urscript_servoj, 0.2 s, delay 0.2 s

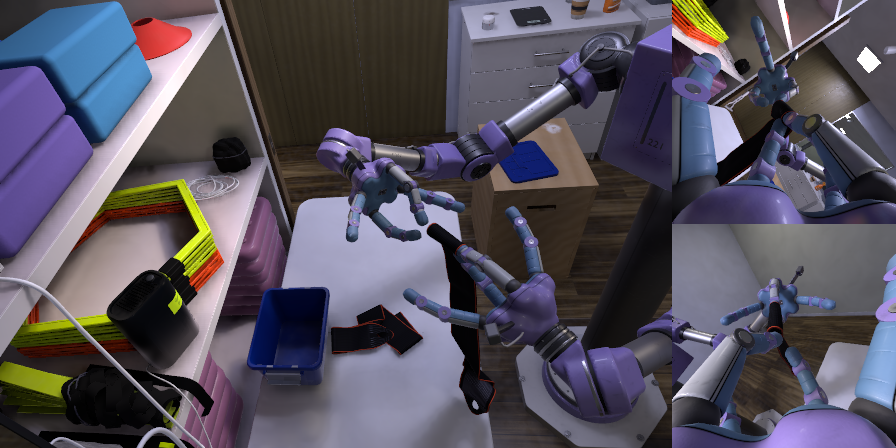R joints 52 19 67 145 -126 141, 696 -173 524, 0 99 -13, 38 -13 -92, 14, tips 0 -17 179, 146 0 157, 0 17 179, -145 0 158. L joints 44 -6 74 124 -101 162, 688 -60 533, 0 -99 17, 24 16 96, 0, tips 0 10 182, 115 0 177, -1 -8 183, -116 0 177. Camera 1078 303 1140, -30 -66 -69, -83 54 -15
servoj([0.9147, 0.3273, 1.1690, 2.5284, -2.1971, 2.4687]) # right
rq_move(237) # right
set_thumb([0.000, -0.017, 0.179]) # right
set_index([0.146, 0.000, 0.157]) # right
set_middle([0.000, 0.017, 0.179]) # right
set_ring([-0.145, 0.000, 0.158]) # right
servoj([0.7643, -0.1060, 1.2909, 2.1612, -1.7606, 2.8318]) # left
rq_move(255) # left
set_thumb([0.000, 0.010, 0.182]) # left
set_index([0.115, 0.000, 0.177]) # left
set_middle([-0.001, -0.008, 0.183]) # left
set_ring([-0.116, 0.000, 0.177]) # left

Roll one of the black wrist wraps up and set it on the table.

servoj([0.9216, 0.3264, 1.1631, 2.5270, -2.2016, 1.8141]) # right
rq_move(236) # right
set_thumb([0.000, -0.018, 0.179]) # right
set_ring([-0.147, 0.000, 0.158]) # right
set_thumb([0.000, -0.004, 0.174]) # left
set_index([0.116, 0.000, 0.176]) # left
set_middle([0.000, 0.012, 0.172]) # left
